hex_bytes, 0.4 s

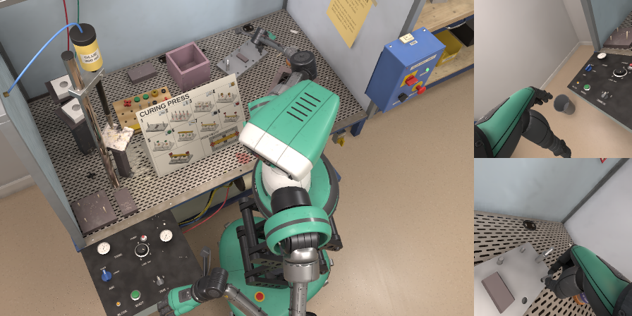R 175 1697 1620, 3 100 5, 36 -6 93, 0, tips 16 36 124, 17 55 126, 6 45 63, -10 43 56, -22 42 51. L -112 1503 396, 0 100 0, 99 0 17, 96, tips 15 12 123, 21 -106 124, 4 -106 125, -13 -107 122, -28 -104 102. Base. Camera 1758, 3 86 52, 100 -4 0

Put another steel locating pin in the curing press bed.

7F0807861800800800FF2800800800800800800800800800800800800800800800800800800800800800000800800800800800800800800800800800800800800800800800800
